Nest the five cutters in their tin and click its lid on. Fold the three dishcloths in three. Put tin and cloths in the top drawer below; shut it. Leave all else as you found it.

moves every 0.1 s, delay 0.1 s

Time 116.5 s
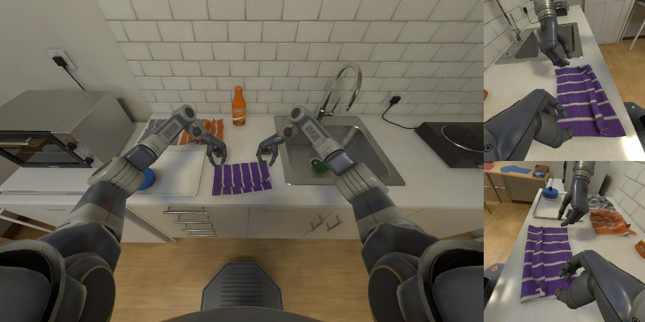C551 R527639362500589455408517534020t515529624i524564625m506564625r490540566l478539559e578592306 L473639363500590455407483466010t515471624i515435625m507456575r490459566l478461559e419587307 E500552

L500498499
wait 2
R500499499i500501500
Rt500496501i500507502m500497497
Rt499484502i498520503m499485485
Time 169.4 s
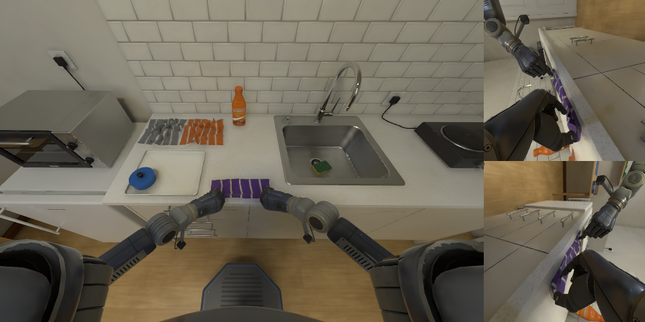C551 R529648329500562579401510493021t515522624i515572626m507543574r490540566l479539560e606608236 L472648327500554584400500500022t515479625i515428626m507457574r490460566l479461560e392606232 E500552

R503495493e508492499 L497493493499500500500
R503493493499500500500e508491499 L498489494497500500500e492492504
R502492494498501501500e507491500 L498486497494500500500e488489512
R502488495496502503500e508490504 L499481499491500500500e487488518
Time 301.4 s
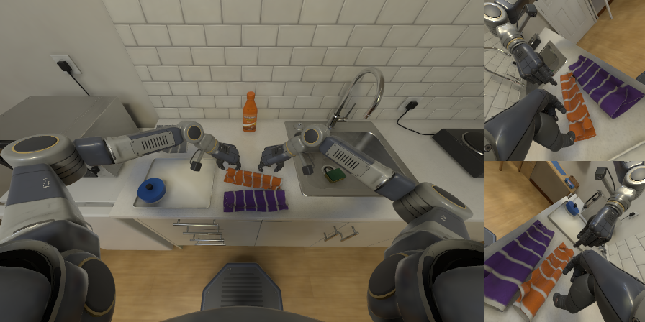C551 R527633349501599515400501502028t515518624i515577625m506544574r490540566l479539559e606587288 L486632351499599515400499502023t515479624i515426626m506457574r490460566l479461559e400563303 E500552

R473482516505499500500t500503500m499500500 L470483513505499500500t500499500i500505499
R473485515505499500500i500499500m500500501 L471484513505499500500t501490498i501513497m501500498r500500498l500500498
R479488512504500500500t500510498i501491498m501500499r500500499l500500499e488490516 L477488510504499500500t500498500i500502500m501500500r499500500l501500500
R486492507503500500500t500502500i500499500m501500500r501500500l500500501 L485492507503500500500t500492499i500507499m500500499r500500499l501500499
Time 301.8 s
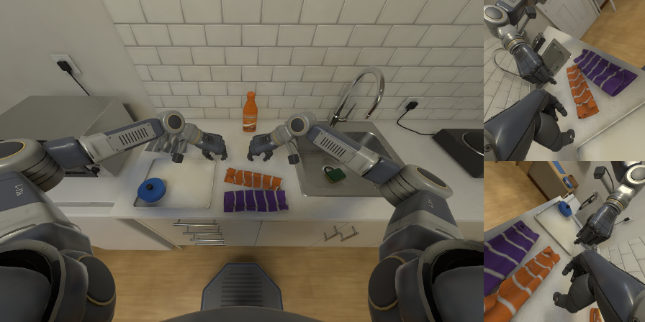C551 R515625357501597522400501501022t516521624i516572625m506543574r490540566l479539559e600582298 L473625358500597523400500501013t516474623i516435624m506457573r490460565l478461559e393561297 E500552

R494495503t500505500i500496500m500500499l501500500 L493496503t499504501i499493501m500500502r500500501l500500501
Rt499497501i499503501m500500501r500500501l500500501 Ll500500501
Li499494501
R501500498
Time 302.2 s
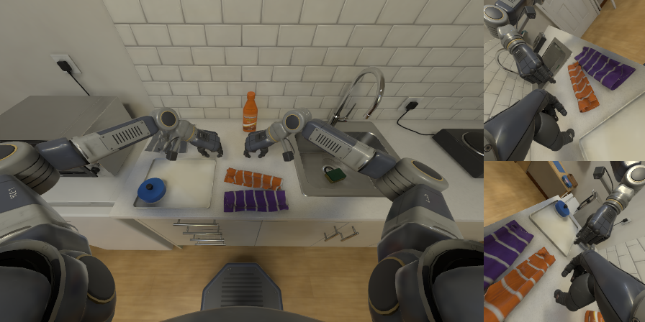C551 R512623359501597524400501501017t515524624i515569625m506543574r490540566l479539560e597580301 L470623359500597524400500501018t515476624i515430625m507457574r490460566l479461559e391561295 E500552

Rt500499500 L500499498
hold
L500499499 B500503500
B501510500
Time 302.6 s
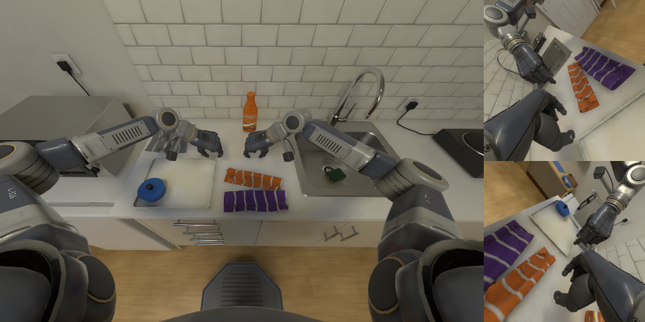C551 R513624359501597524400501501019t515523624i515571625m507543574r490540566l478539560e598580301 L470623359500597524400500501020t515477624i515429625m507457575r490460566l479461560e391561295 E500552

B501519500
B501529500
B501539500
B501547500
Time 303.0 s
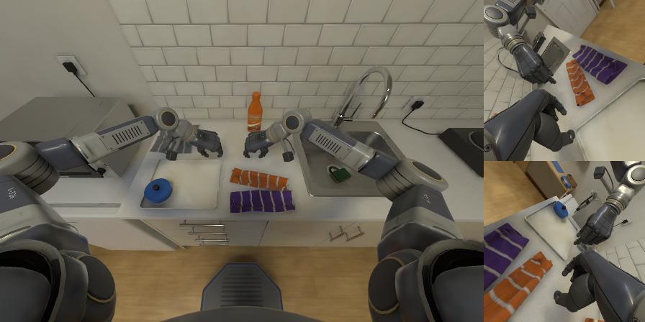C551 R512624358501597524400501501019t515523624i515571625m507543574r490540566l478539560e598580300 L469623359499597524400499501020t515477624i515429625m507457575r490460566l479461560e392561295 E500552

B502552500
B502557500
B502560500
B502561500
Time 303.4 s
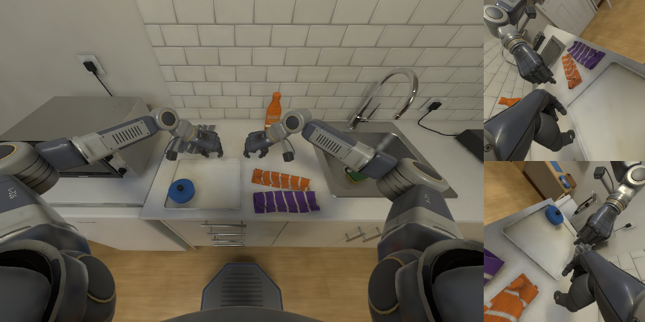C551 R512624359501597524400501501019t515523624i515571625m507543574r490540566l478539560e601580301 L470623359500597524400500501020t515477624i515429625m507457575r490460566l479461560e395561295 E500552

B502561500
B502559500
B502555500
B502550500
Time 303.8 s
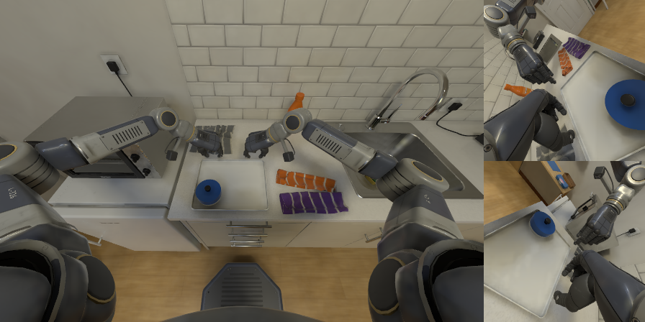C551 R513624358501597524400501501019t515523624i515571625m507543574r490540566l478539560e601580300 L470623359500597524400500501020t515477624i515429625m507457575r490460566l479461560e395561295 E500552

B502544500
B501536500
B501526500
B501516500
